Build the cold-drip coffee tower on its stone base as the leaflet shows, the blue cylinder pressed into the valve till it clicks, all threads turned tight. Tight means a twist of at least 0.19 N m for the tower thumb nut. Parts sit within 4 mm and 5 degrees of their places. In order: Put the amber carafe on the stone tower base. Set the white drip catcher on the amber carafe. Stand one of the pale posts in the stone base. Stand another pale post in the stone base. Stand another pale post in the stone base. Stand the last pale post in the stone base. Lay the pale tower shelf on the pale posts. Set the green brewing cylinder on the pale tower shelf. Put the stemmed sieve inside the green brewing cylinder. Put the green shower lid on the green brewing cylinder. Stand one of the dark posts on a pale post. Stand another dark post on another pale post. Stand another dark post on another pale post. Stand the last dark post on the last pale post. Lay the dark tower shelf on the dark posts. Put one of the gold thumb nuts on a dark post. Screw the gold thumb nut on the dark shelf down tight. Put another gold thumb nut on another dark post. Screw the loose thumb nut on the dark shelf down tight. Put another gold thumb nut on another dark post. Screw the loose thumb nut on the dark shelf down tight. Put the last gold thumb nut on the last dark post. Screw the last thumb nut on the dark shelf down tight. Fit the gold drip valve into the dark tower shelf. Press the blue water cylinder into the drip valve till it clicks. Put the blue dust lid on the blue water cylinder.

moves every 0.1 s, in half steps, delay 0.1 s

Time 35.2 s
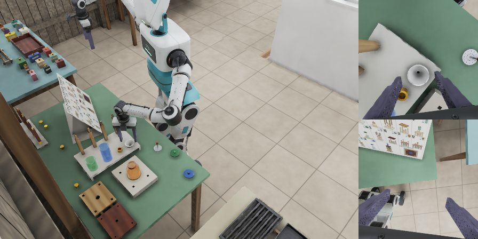C546 R351744666500600500453500588128e401678723 L419826528500600500600500494075e488747500

L500500500
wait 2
L500518500
L500538500
L502542500
L500534500500502500460
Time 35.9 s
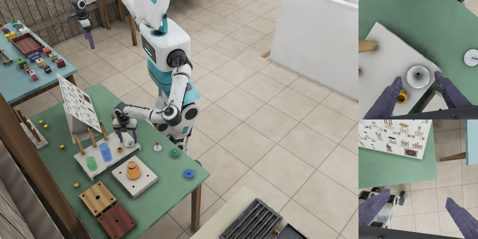C546 R351744666500600500453500588128e401678723 L419830528500600500600500494075e487749501

L500518500500502500460
L500506500500500502460
L500500500500500502460
L502500500500500500490
L500500500500500500490
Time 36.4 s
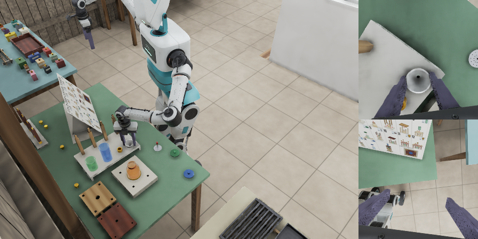C546 R351744666500600499453500588128e401678723 L419835528500600500600500493051e487751501

L500496500500500500490
L500480500
L500456500
L500428496500498500500e507466489
L503414484500494498500e509458487
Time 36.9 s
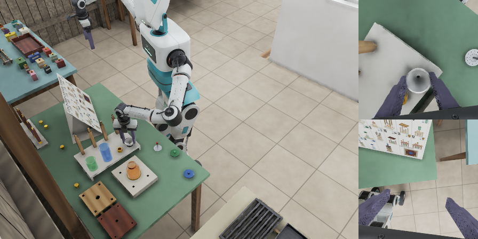C546 R351744666500600500453500588128e401678723 L419828528499600500600501493051e488749501

L512430449500484498500
L521454411502474498500
L525466390502468500500
L525470388500466500500
L525470390498468500500
